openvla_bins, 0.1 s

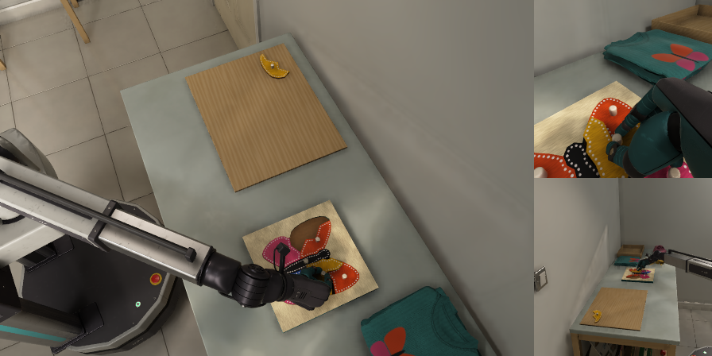R 137 238 997, 36 -15 92, 83 51 -25, 0, tips 17 36 122, 16 59 122, 7 34 78, -8 30 71, -17 31 64. Camera 1037, -3 -45 -89

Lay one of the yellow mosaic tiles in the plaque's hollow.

128 128 129 128 128 128 0 127 128 127 128 128 128 128 128 128 128 128 128 128 128 128
